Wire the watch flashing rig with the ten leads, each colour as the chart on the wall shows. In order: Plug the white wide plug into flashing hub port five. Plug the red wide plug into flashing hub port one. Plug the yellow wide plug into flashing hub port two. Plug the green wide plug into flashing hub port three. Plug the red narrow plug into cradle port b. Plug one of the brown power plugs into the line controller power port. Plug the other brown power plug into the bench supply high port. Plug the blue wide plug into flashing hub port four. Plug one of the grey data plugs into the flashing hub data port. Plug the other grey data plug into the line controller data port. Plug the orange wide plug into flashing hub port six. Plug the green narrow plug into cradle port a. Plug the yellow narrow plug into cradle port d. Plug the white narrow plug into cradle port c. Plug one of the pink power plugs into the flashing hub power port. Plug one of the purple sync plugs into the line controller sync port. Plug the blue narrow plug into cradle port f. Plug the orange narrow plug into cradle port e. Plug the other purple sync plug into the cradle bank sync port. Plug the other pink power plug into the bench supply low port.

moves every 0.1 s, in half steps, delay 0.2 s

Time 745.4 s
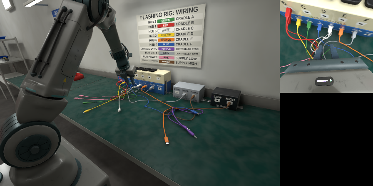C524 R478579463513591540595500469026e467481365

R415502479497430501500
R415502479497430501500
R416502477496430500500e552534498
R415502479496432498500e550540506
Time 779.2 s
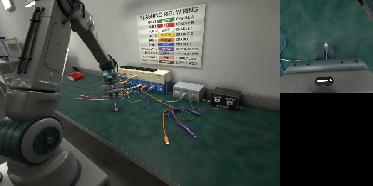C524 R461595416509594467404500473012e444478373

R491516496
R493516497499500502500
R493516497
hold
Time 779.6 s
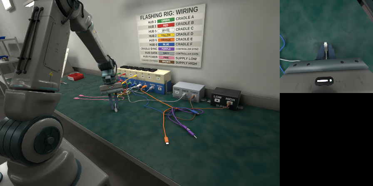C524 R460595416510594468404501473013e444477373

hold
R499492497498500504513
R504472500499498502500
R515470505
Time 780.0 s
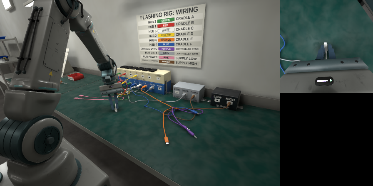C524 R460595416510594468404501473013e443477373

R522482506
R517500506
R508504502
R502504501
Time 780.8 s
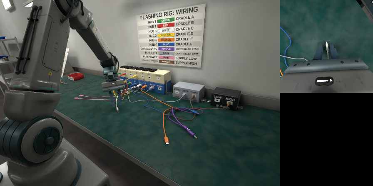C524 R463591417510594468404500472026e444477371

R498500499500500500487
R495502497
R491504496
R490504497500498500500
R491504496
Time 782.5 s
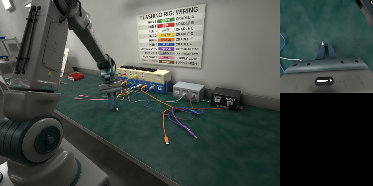C524 R460593415510594468404500471013e443476371

R508500502
R513500504
R516502503
R513504504
R513508504
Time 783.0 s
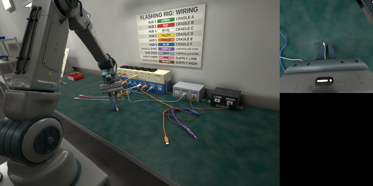C524 R461593416510594468404500471013e443477372

R513510504
R508512502
R504512502
hold
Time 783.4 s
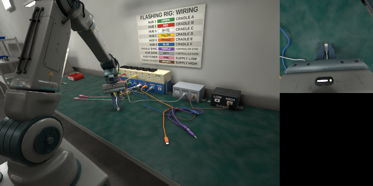C524 R464594417510594468404501471013e444478373

hold
R502506501
R506506501
R508508502
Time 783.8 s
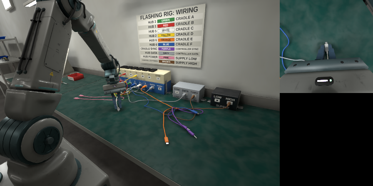C524 R464595417510594468404500471013e445478373

R510510503
R508512502
R508512502
R510514503
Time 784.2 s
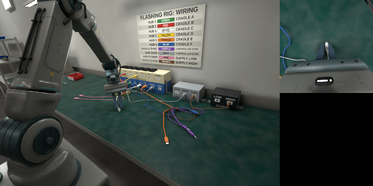C524 R465595417510594468404500471013e445478374

R510516503
R510516503
hold
hold
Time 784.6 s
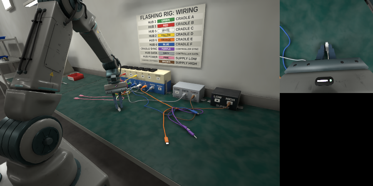C524 R466595417509594467404499471014e446479374

R506508501503500490500
R502502501504502482500
R502502501504502482500
R500504500503500490497
R502504501
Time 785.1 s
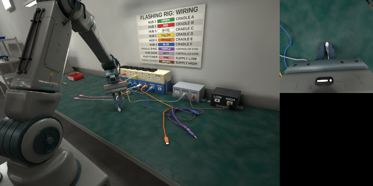C524 R466595417514594468404504471013e444478374

R502504501500500500497
hold
R503504499501500498497
hold
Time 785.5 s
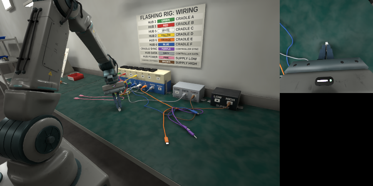C524 R466594417517593469405508471005e443478374

hold
R503504499500500500500
hold
hold
R501502498
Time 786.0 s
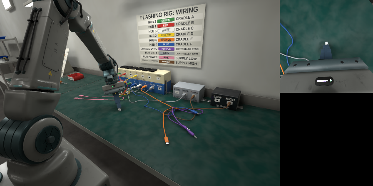C524 R466594417517594469405508471000e442478373

R501500498
R495500496
R491500496
hold
R496500500500500500514
hold
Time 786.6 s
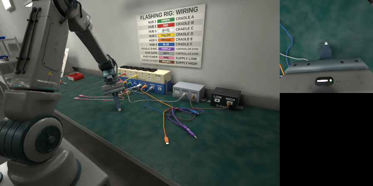C524 R465594417518594469405508471000e442477373

hold
hold
R500500500501500498500
R500502500503500488500
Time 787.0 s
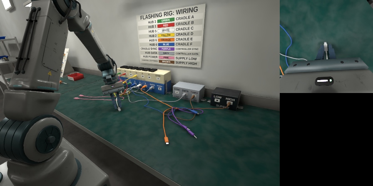C524 R464594417518594469405508471014e442477373

R500504500507500477500e462494500
R499504497509500473500e433496506
R498504499509500473500e404500510
R500502500507500481500e413506509
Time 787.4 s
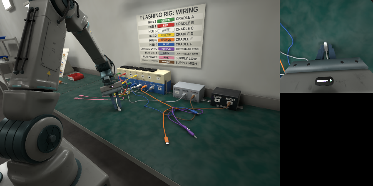C524 R464595417525593471406516471014e438477373

R504502502
R509502500e480504506
R511502501e488504507
hold
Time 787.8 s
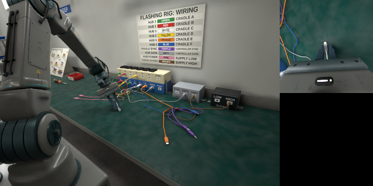C524 R464595417537590476409530472014e424477374

R504500502
hold
hold
hold
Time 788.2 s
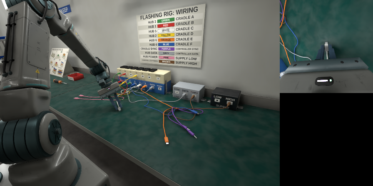C524 R466595417537590475409530472014e422478375

hold
R500502500501500498500
R500502500501500498497e488504503
hold
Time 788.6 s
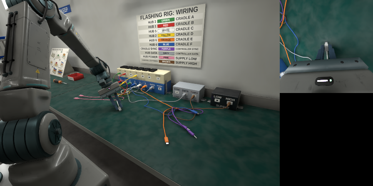C524 R466595417537590475409530472014e422478375

R500502500499500502500
R502502501494500517500e513504506
R502502501489500532500
R504502502487500540500
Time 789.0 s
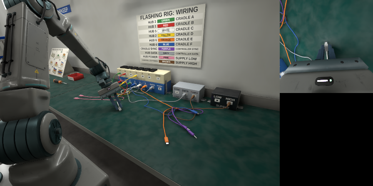C524 R466595417537589476409530472013e421478376

R504502500489500541500
R503504499493500528500
R500506500497500512500
R498508499
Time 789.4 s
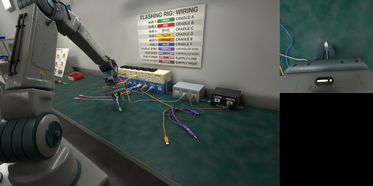C524 R466596417515594468404505471013e430480378

R498510499
R498506499
R498502499500500500497
hold
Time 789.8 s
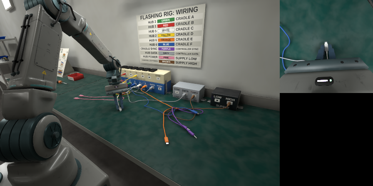C524 R466596417510594467404500471013e432480379

hold
R500500500
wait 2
R501472503500500500494
R501446507500494500494
R502432519500476500494
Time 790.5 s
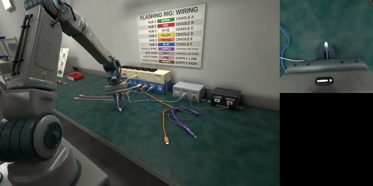C524 R466596417510594467404500471012e432480379

R503442530500458500500
R503450546500442500500
R503458555500432500500
R502466561501426498500
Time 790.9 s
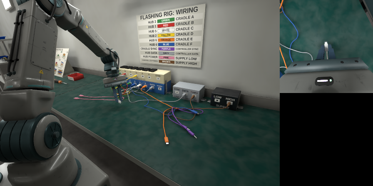C524 R467585421515594469410500457012e431477374

R502472565501426498500
R503476568501426498500
R502480570500428500500
R501482572500428500500
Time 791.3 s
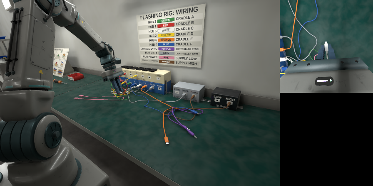C524 R467578433528594479441500419012e430476372

R499482571500428500500
R498482570503426499500
R498482570503426499500
R499482571500428500500
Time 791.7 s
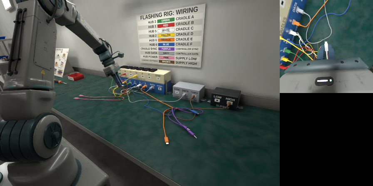C524 R467574447534594495488499401012e431477374

R498484572500428500500
R498486572502428501500
R498488570503428499500
R502490570503436499500
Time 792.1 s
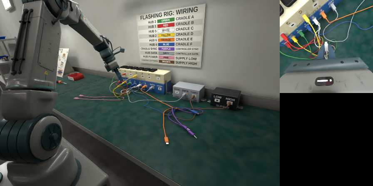C524 R467570461532594512537499407012e435478375

R506498570500448500500
R521512568500468500500
R532526562500486500500
R532524549
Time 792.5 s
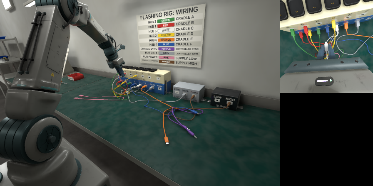C524 R467569475524594526574500432012e442481379

R526512534
R515502519
R507500508
R503500504
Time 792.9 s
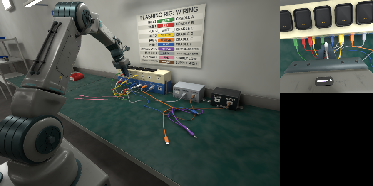C524 R473573486522594527578500437012e446489387

hold
hold
hold
R503500504
R505498507
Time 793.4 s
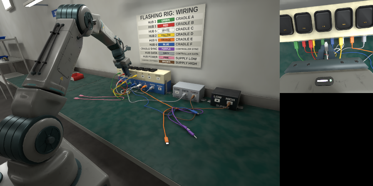C524 R474573487522594527578500437012e447491388

R510500511
R512498512
R510500511
R510500511
